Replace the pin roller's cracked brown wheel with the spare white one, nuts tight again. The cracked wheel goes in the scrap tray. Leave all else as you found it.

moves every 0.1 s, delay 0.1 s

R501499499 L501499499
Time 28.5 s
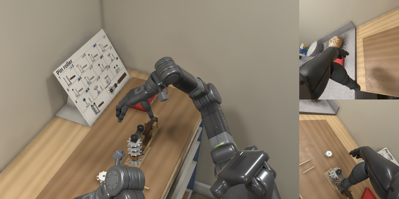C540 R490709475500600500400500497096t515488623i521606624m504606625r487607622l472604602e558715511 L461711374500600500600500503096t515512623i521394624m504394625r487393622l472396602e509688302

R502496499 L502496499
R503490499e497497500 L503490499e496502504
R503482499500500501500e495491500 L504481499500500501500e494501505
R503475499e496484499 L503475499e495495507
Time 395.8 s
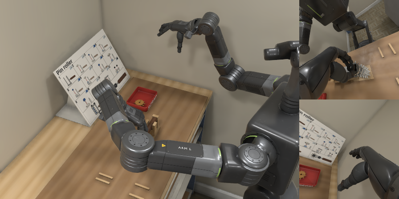C540 R523694582470592524427461557096t515488623i521606624m504606625r487607622l472604602e595726561 L487738480500600501401500514020t515470624i524435625m506436625r490458556l478458551e493688417

hold
Lt500492498i499505499m500504498
L501499500500499500500t500499500i500501500m500501500
Lt500501500i500499500m500499500
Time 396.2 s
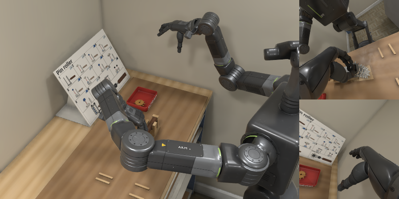C540 R523694583470592524427462557096t515488623i521606624m504606625r487607622l472604602e595726561 L487738480500600500401500514020t515471624i524435625m506436625r490458556l478458551e493688418

L501499500500496500500t500501500i500498500m500498500
L501499499500485500500t500501500i500498500m500497500
L501499499501471500500t500502500i500497500m500497500e499499475
L501499499501458501500t500504500i500496500m500497500
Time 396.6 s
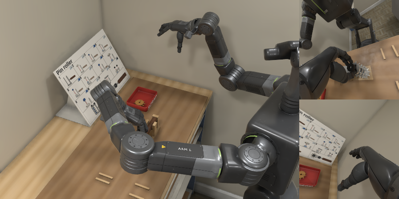C540 R523694583470592524427462557096t515488623i521606624m504606625r487607622l472604602e595726561 L487738480500600500400500499025t515473624i524433625m506433625r490458556l478458551e493689416

L501498499500450501500i500497500
L502498499500445500500m500498500r500501502l500501501e507499451
L501498500501444500500r500502506l501502505
L501499500501444500500m500498500l500502503e513494452
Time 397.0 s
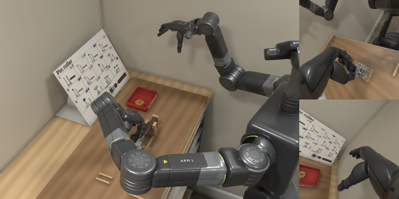C540 R523694582470592524427461557096t515488623i521606624m504606625r487607622l472604602e595726561 L487738480500600499424499435031t515476624i524430625m506431625r490458557l478458551e494688398

L501499500501446500500l501502506
L502498500501451500500r500500502e513488469
L502498501501456500500r500500502l501501504
L502498501501458500500r500500502
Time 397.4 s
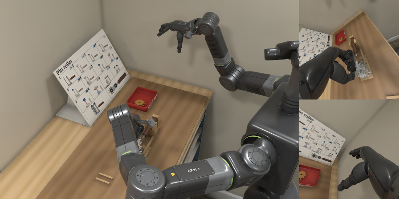C540 R523694582470592524427462557096t515488623i521606624m504606625r487607622l472604602e595726561 L487738479500600499486499401032t515476624i524430625m506429625r490460563l479461558e499685382

L502498501501459500500r500500502e506487492
L502498500500460500500r500500502l500500501e502491499
L502498500500459500500r500500502e497502506
L501499501500456500500e492509514
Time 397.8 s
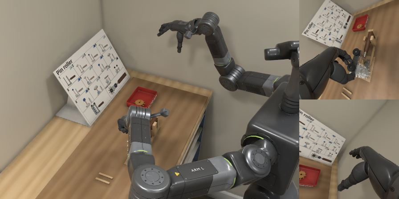C540 R523694582470592524427462557096t515488623i521606624m504606625r487607622l472604602e595726561 L487738479500600500542500409032t515476624i524430625m506429625r490460565l479461559e502681379

L501499501500452500500
L501499501500448500500
L501499501500445501500e489485548
L502499501499445501500
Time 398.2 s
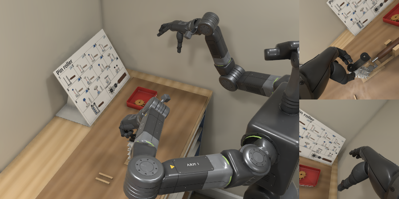C540 R523694582470592524427462557096t515488623i521606624m504606625r487607622l472604602e595726561 L487738480501600501590500456032t515476624i524430625m506429625r490460566l479461560e498681388

L501498500499444500500e496480558
L501499500499444499500
L501498500499445500500e504482553
L502499499498445499500e509477551
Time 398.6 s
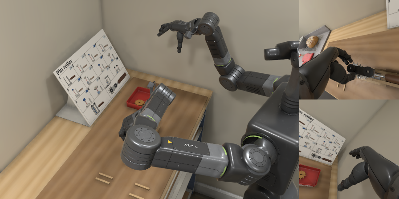C540 R523694583470592524427462557096t515488623i521606624m504606625r487607622l472604602e595726561 L487738480500600502595499532032t515476624i524430625m506429625r490460566l479461560e496675409

L502498499499445500500e514473547
L502498500499445500500e513482540
L501498500499446500500e511490533
L500498500500453499500e508495524
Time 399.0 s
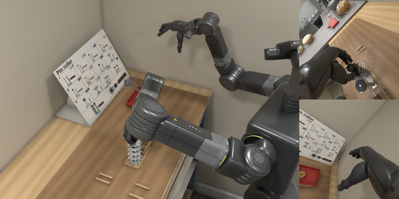C540 R523694583470592524427461557096t515488623i521606624m504606625r487607622l472604602e595726561 L487738480500600500545500589032t515476624i524430625m506429625r490460566l479461560e500666427

L500499499500465500500e508492517
L501499499500481500500
hold
hold
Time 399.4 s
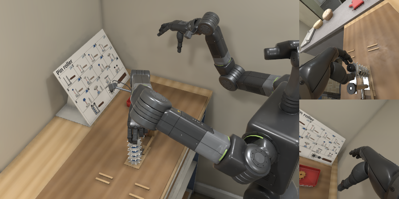C540 R523694583470592524427461557096t515488623i521606624m504606625r487607622l472604602e595726561 L487738480500600500505500600032t515476624i524430625m506429625r490460566l479461560e503664434

hold
Li500501500
L501499498500501500500t500494500i500507500m500506500
Lt500489500i500511500m500511500
L501499499500504500500i500505500
L501499499500515500500t501502500i500505500m500504500
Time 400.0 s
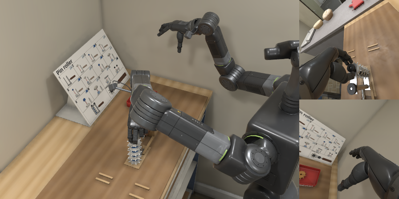C540 R523694583470592524427462557096t515488623i521606624m504606625r487607622l472604602e595726561 L487738480500600500506500600024t514473624i524435626m506434625r490460566l479461560e503664434

L500499499500529500500t501496499i499504499m500500499e502492492
L500499499501542500500t501490497i499507498m500503498r500500498l500499498
L501499500500550500500t500482495i499508497m500505498r500500497l501500497
L501499499500554501500t500482495i499509497e500489472
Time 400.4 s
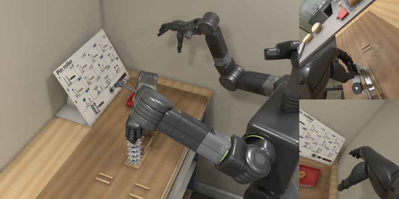C540 R523694583470592524427462557096t515488623i521606624m504606625r487607622l472604602e595726561 L487738480500600500541500591021t515473625i524437626m506437625r490460566l479461559e503661431

L501499499500555501500m500505498r500500497l501500497e495498463
L501499499500555500500i498510497m500506498r500500497
L501499499500554500500l500500498e491515448
L501499499501554500500r500500497l500500498e492524443
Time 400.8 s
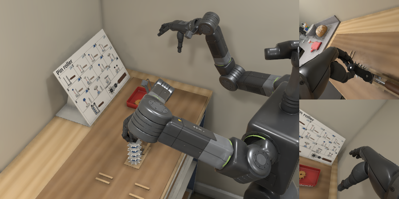C540 R523694583470592524427462557096t515488623i521606624m504606625r487607622l472604602e595726561 L487738480500600500593500537019t514471624i524437626m506437625r490460562l479461556e502660416

L501499499501555500500
L501499499500555500500r500499497l500499498
L501499499500553500500
L501499500501550500500e507518459
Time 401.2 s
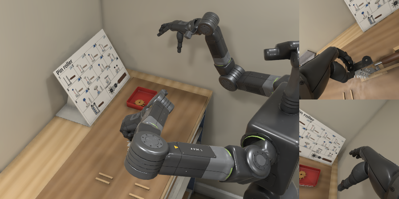C540 R523694582470592524427462557096t515488623i521606624m504606625r487607622l472604602e595726561 L487738480500600500592500461019t515471624i524437626m507437625r491460559l479461553e500669394

L500499499501545500500r499499498l500499498
L500499499501542500500
L500499500500540499500
L500499500500539499500r500498499l500499499e497522493
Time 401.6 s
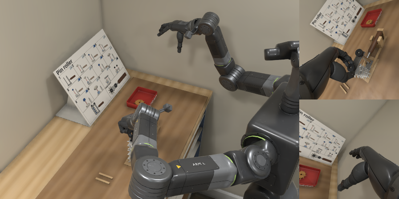C540 R523694582470592524427462557096t515488623i521606624m504606625r487607622l472604602e595726561 L487738480499600500549500413019t515471624i524437626m507437625r490459557l478459551e502676380

L500499500500541499500e493529500
L501499499500543499500
L501499499500545499500
L501499499500548499500
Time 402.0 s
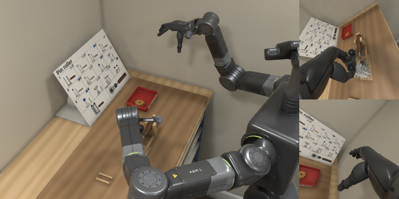C540 R523694582470592524427462557096t515488623i521606624m504606625r487607622l472604602e595726561 L487738480499600500493500400019t515471624i524436626m507437625r490457556l478458550e500685380

L501499499500552499500e487507536
L501499500500555499500
L501499500499555499500e489502550
L501499500499556499500
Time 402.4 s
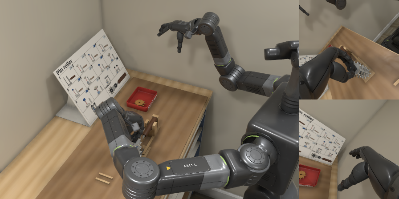C540 R523694583470592524427462557096t515488623i521606624m504606625r487607622l472604602e595726561 L487738480499600501430500429019t514471624i524436626m507437625r490457556l478458550e496688393

L501499499499554500500
L502499499499547500500e498499545
L501499499499536500500
L501499499500520500500
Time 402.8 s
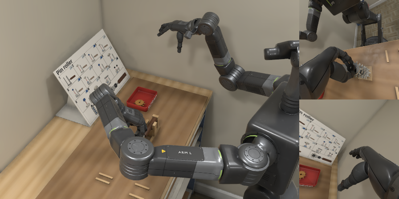C540 R523694583470592524427462557096t515488623i521606624m504606625r487607622l472604602e595726561 L487738480500600501400500496019t514471624i524437626m507437625r490457556l478458550e493689413

L501499499500508500500
hold
Lt503485496
hold
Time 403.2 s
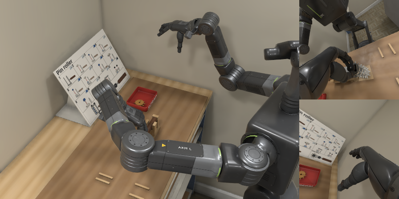C540 R523694582470592524427462557096t515488623i521606624m504606625r487607622l472604602e595726561 L487738480500600501401500514019t514471624i524437626m507437625r490457556l478458550e493688417

Lt501493499i499505499m500503499
L501499499500499500500t499500500i500499500m500499500
L501499499500498500500t500501500
L501499499500498500500t500501500i500498500m500498500
L501499499500490500500t500502500i500498500m500498500
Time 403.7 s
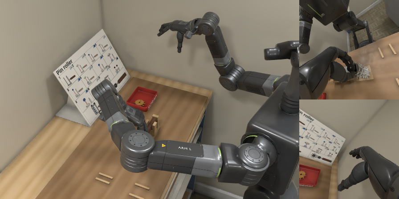C540 R523694582470592524427462557096t515488623i521606624m504606625r487607622l472604602e595726561 L487738480500600500401500512023t513473625i524435626m507435625r490457556l478458550e493688417

L501499500500477500500t500503500i500497500m500497500e499499483
L501499499500463500500t501506500i500494500m500494500r500501502l500501501
L501498499500453501500t501503500m500495500r500502506l501502505
L501498499501447500500m500497500r500501505l500502504e506499451
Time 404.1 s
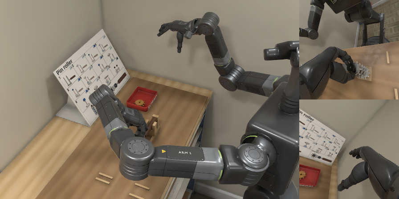C540 R523694583470592524427462557096t515488623i521606624m504606625r487607622l472604602e595726561 L487738479500600500403500475031t514477625i524431626m507431625r490458557l478459551e493688410

L501498500501445500500t501500500i500499500r500501503l501501506
L501499500501444500500r500502504
L502499500501444500500t501500500l501500504e513495458
L502498501501448500500l500500502e514488464
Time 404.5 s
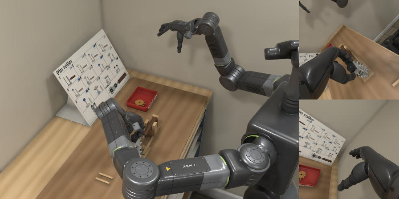C540 R523694582470592524427462557096t515488623i521606624m504606625r487607622l472604602e595726560 L487738479500600499448499415034t515478625i524429626m507429625r490460563l479460557e496688391

L502497501501454500500r500500502
L502498501501458500500i500501499l500500501e509488484
L502499501501460500500
L502498500500460500500r500499501
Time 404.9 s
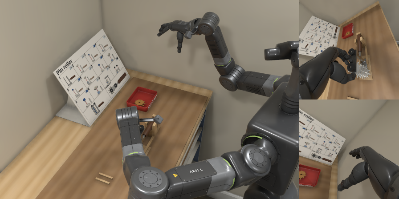C540 R523694582470592524427462557096t515488623i521606624m504606625r487607622l472604602e595726561 L487738479500600500510500401033t515478625i524429625m507429625r490461565l479461559e501683380

L502498500500460500500e499498503
L502499501500457500500e494506510
L501500501500454500500
L500499501500450500500
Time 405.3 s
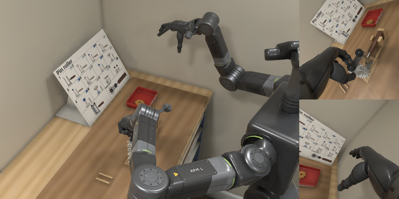C540 R523694582470592524427462557096t515488623i521606624m504606625r487607622l472604602e595726561 L487738479501600500563500422033t515478625i524430625m507429625r490460566l479460560e501682380

L501498501500446500500
L502498501499445500500
L502498500499445500500e494482557
L501499500499445500500
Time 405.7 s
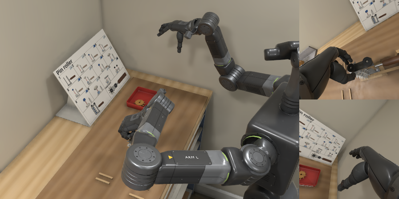C540 R523694582470592524427462557096t515488623i521606624m504606625r487607622l472604602e595726561 L487738480501600501599499485033t515478625i524430625m507429625r490460566l479460560e497679396

L501499500499444500500e501485555
L502500500498444499500e507478553
L502498499498445500500e512474549
L502497499499443500500e514477543
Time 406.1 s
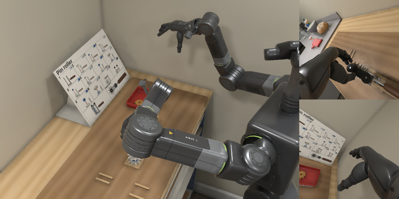C540 R523694582470592524427462557096t515488623i521606624m504606625r487607622l472604602e595726561 L487738480500600501581499559033t515478625i524430625m507429625r490460566l479460560e497672417

L501498499499444500500e513484537
L501499500500451500500e509493528
L501499500500460500500e508494520
L501499499500475499500e506495513
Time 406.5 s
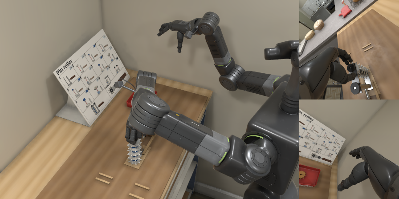C540 R523694583470592524427461557096t515488623i521606624m504606625r487607622l472604602e595726561 L487738480500600500520500598033t515478625i524430625m507429625r490460566l479460560e501665431

L500498499
L501499499500498500500
L501499499
hold
Lt500494500i500503500m500504500
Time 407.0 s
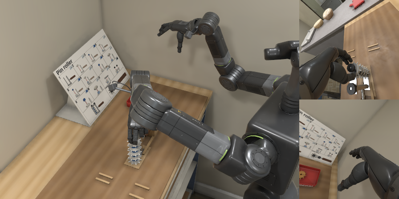C540 R523694582470592524427461557096t515488623i521606624m504606625r487607622l472604602e595726561 L487738480500600500505500600033t515478625i524430625m507429625r490460566l479460560e503664434

Li500509500m500510500
L501498499500501500500t500494500i500509500m500505500
L501498499500502500500t500499500i500504500m500505500
Lt500496499i499500500m500502499
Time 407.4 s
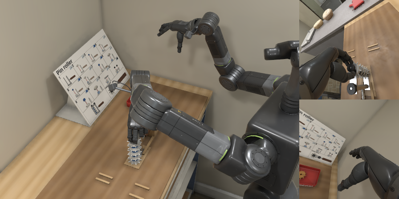C540 R523694583470592524427462557096t515488623i521606624m504606625r487607622l472604602e595726561 L487738480500600500506500600023t515474625i524436625m507435626r490460566l479460560e503663434

L501499500500501500500t501484495i498505498m499507497r500500498l500500498
L501499500500506500500t502473491i498511497m499512495r500500497
L501499499500517500500t503470488i498514495m499514494l501500497
L501498499501529500500r500500497e502490491
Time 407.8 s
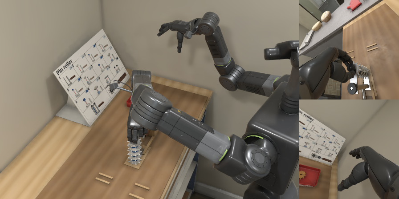C540 R523694583470592524427462557096t515488623i521606624m504606625r487607622l472604602e595726561 L487738480500600500513500599019t515471624i523436625m506437625r490460564l478460558e503663434

L501498499501540500500t503473490r500500497l501499498
L501498499500546501500t501480494i499511497m500509497l500500498
L501498499500548501500t501478493m500510496r500500497l500500498
L501499499500548500500t501475491i498513496m500511495l500500498
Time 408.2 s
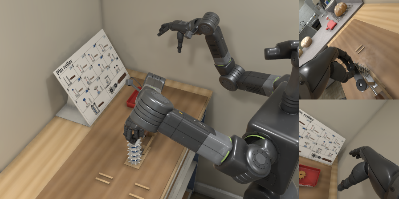C540 R523694583470592524427461557096t515488623i521606624m504606625r487607622l472604602e595726561 L487738480500600500564500576019t516471624i524436625m506437625r490460561l479460555e503660429

L501499499500548500500t501472489i497514495m499513494r500499497l500499498e493506461
L501499499500549500500t501471489i497515495l500499498
L501499499500549500500t501473490i498514495r500499498l500499498e491520451
L501498499500549500500r499499498l500499498
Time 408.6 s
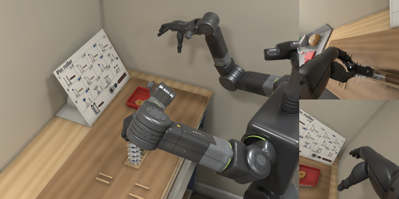C540 R523694583470592524427462557096t515488623i521606624m504606625r487607622l472604602e595726561 L487738480500600500598500518018t516470624i523436625m505438625r491459558l479459553e501661413

L500499499501548500500t501472489i498515495
L500498500501546500500r499499499
L501498500501540500500r500498499
L501498500500534500500
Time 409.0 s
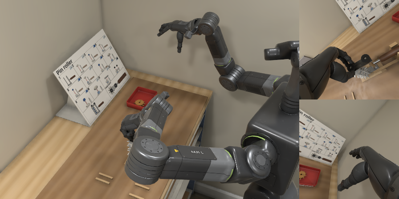C540 R523694582470592524427462557096t515488623i521606624m504606625r487607622l472604602e595726561 L487738480500600500589500454018t516470624i523436625m505438625r490458556l478458551e500669393

L501498500500530500500e502520475
L500498500501528500500
L501498499501528500500t500473490m501512495
L501498500500528500500t498480493i499511496m501508496
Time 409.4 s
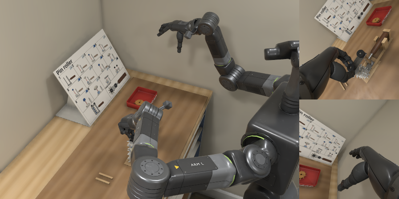C540 R523694582470592524427462557096t515488623i521606624m504606625r487607622l472604602e595726561 L487738480500600500562500421018t516470624i523436625m505438625r490457556l478458551e501677382

L501498500500529500500t497478492i499513495m501509496e502505493
L501498500500528500500t497474491i499515495m500510496
L502498500501529500500t496472489i498516494m500511495
L502498500501526500500
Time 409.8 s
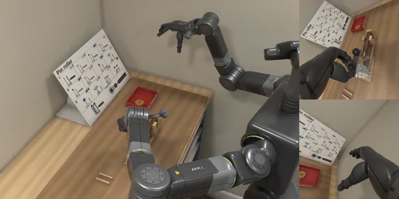C540 R523694582470592524427462557096t515488623i521606624m504606625r487607622l472604602e595726561 L487738479500600500527500404018t518470624i524435625m506439625r490457556l478458551e502679379

L502498500500520501500
L502498501500514501500t493472489i498517494m500510496
L503498501500511500500
L503498500500510500500e499498503
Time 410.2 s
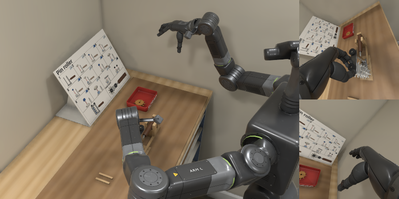C540 R523694582470592524427462557096t515488623i521606624m504606625r487607622l472604602e595726561 L487738480500600501502501400017t520470624i524435625m506440624r490457556l478458551e501682379

L503498500500510500500t491472489m500509496
L502498500500510500500
L502499500500499500500t490473488
hold
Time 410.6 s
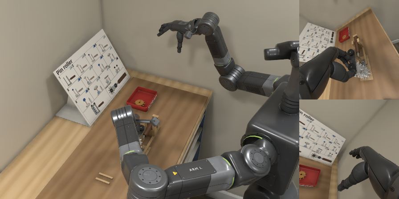C540 R523694582470592524427462557096t515488623i521606624m504606625r487607622l472604602e595726561 L487738479500600501490501400017t520470624i524435625m506440625r490457556l478458551e501682381

Lt489473488
hold
hold
L502498500499506500500
L502498500499510501500
